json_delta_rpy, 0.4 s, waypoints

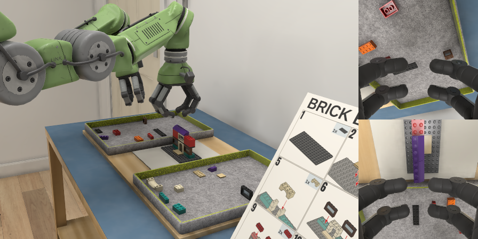R 567 54 104, 0 0 -100, -100 -2 0, 22, tips 18 -19 131, 18 19 129, -18 19 130, -18 -19 131. L 524 231 101, 22 -10 -97, 42 91 0, 23, tips 18 20 130, 18 -19 131, -18 -20 131, -18 20 131. Base. Camera 113 -865 425, 43 85 -31, 89 -45 1

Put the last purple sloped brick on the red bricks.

{"right": {"position": {"x": 0.3, "y": -0.5, "z": 1.2}, "rotation": {"roll": -0.1, "pitch": 0.2, "yaw": 0.0}, "grip": 0.19, "thumb": {"thumb_x": 0.0, "thumb_y": -0.1, "thumb_z": 0.4}, "index": {"index_x": 0.0, "index_y": 1.2, "index_z": 1.1}, "middle": {"middle_x": 0.0, "middle_y": 0.3, "middle_z": 0.2}, "ring": {"ring_x": 0.0, "ring_y": -0.5, "ring_z": 0.0}}, "left": {"position": {"x": 0.3, "y": -0.1, "z": -0.3}, "rotation": {"roll": 0.0, "pitch": 0.1, "yaw": 0.0}, "grip": 0.20, "thumb": {"thumb_x": 0.0, "thumb_y": 2.0, "thumb_z": 0.0}, "index": {"index_x": 0.0, "index_y": -2.0, "index_z": 0.0}, "middle": {"middle_x": 0.0, "middle_y": -0.7, "middle_z": -0.4}, "ring": {"ring_x": 0.0, "ring_y": 0.3, "ring_z": -0.2}}, "base": {"forward": 0.1, "left": 0.0, "turn_left": 0.0}}
